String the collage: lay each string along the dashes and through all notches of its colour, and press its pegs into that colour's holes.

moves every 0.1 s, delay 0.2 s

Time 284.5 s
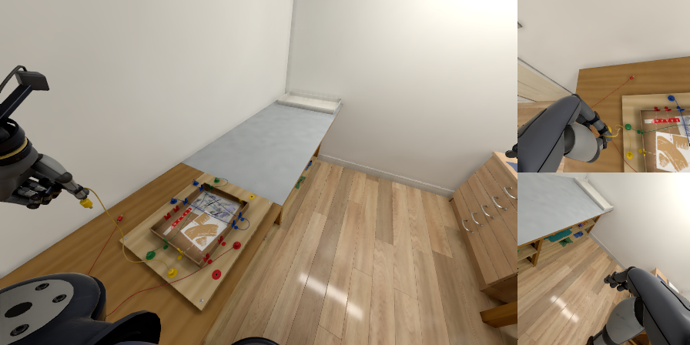C540 R606543299500600500533500594096t515488623i521606624m504606625r487607622l472604602e616504198 L407565311534591522594467493000t509455621i518456622m506455563r490457556l478458551e374525231 E520540

L505468513514511494500
L505468513513511494500
L505468513513512494500
L505468514513512494500
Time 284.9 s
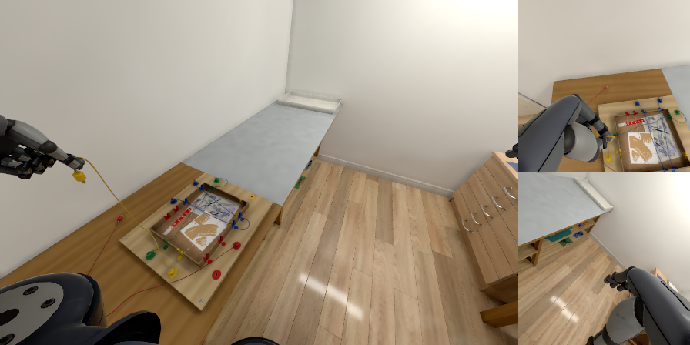C540 R606543299500600500533500594096t515488623i521606624m504606625r487607622l472604602e616504198 L409550317546582534588463470000t509455621i518456622m506455563r490457556l478458551e373531228 E520540

L505469515512512493500
L507473522512512493500
L509480531511511493500
L511494541508509495500t507499501i500499500
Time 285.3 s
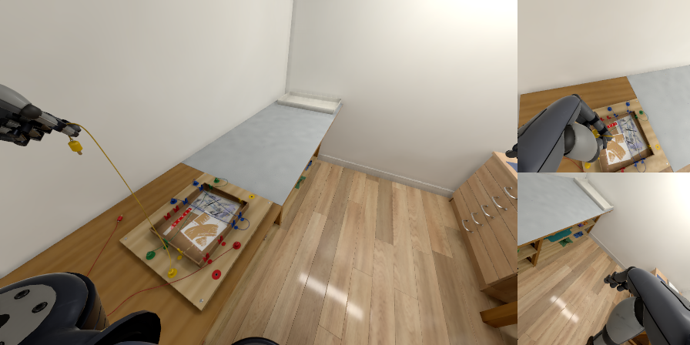C540 R606543299500600500533500594096t515488623i521606624m504606625r487607622l472604602e616504198 L412536324560570538577463447000t509455621i518456622m506455563r490457556l478458551e370537233 E520540

L512508547505506497500t507497500i500501499e495507540
L513515549504503498500t507496499i500503499
L513518548503502499500t508494498i501505498
L512519547502502500500t508492498i501506498
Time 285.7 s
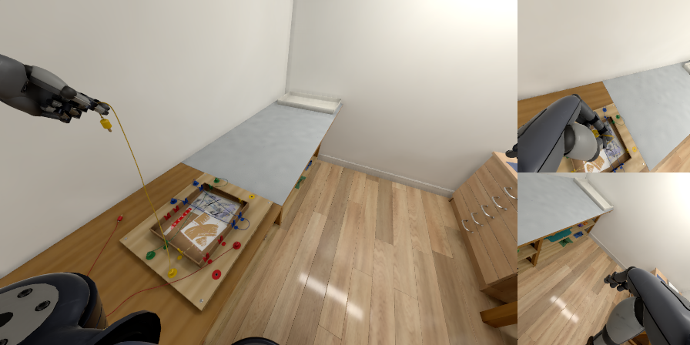C540 R606543299500600500533500594096t515488623i521606624m504606625r487607622l472604602e616504197 L417534342569562537567465435000t508455621i518456622m506455563r490457556l478458551e367541247 E520540

L512520547501502499500t508491497i501508496
L512519542501503499500t508491497
L511517535501505498500i500508496
L509513523500508497500i498504498
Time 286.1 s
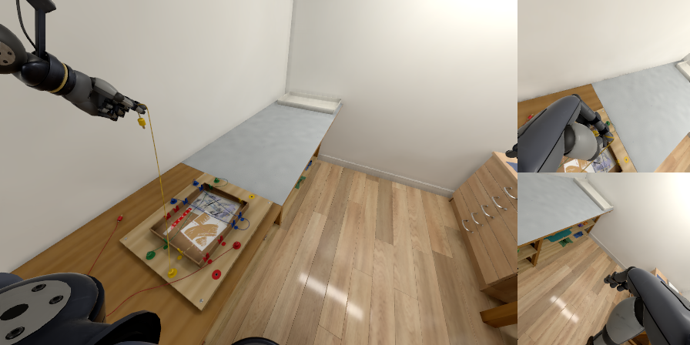C540 R606543299500600500533500594096t515488623i521606624m504606625r487607622l472604602e616505198 L423543363571560536564466431000t511452620i521459621m506455563r490457556l478458551e367544266 E520540

L507509512499511495500t504499500i497500500
L507508507498511494500t506501501i499500500
L511510506497509495500t507503502i500497501
L522519504498505497500
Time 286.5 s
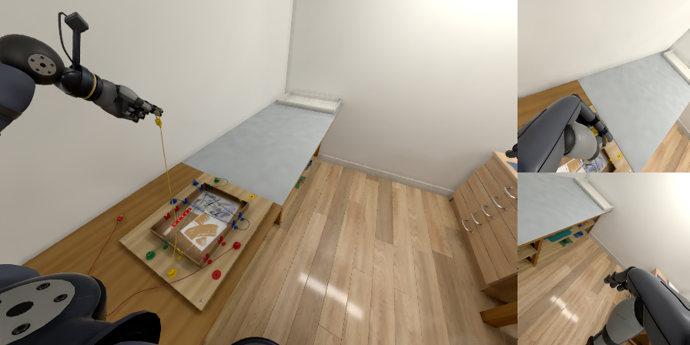C540 R606543299500600500533500594096t515488623i521606624m504606625r487607622l472604602e616504197 L427548372579556525551462423000t509452620i518458622m506455563r490457556l478458551e369550276 E520540

L533528502499503498500
L539532499500502498500i499498501
L541533498500502498500
L541534499500502498500
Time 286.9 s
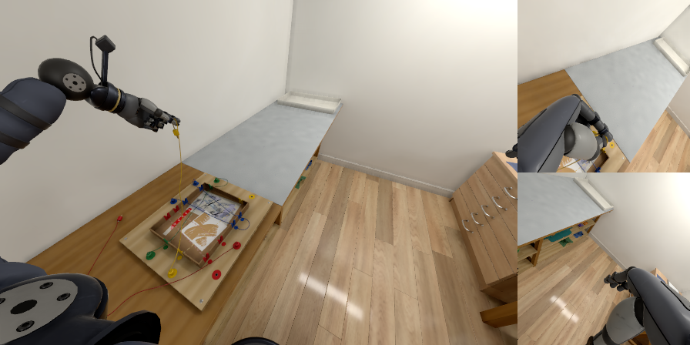C540 R606543299500600500533500594096t515488623i521606624m504606625r487607622l472604602e616504197 L438557373583553517543457421000t509453621i519457622m506455563r490457556l478458551e370552280 E520540

L541534501500502498500
L540535504500502499500
L540534508501501499500
L539534513501501500500
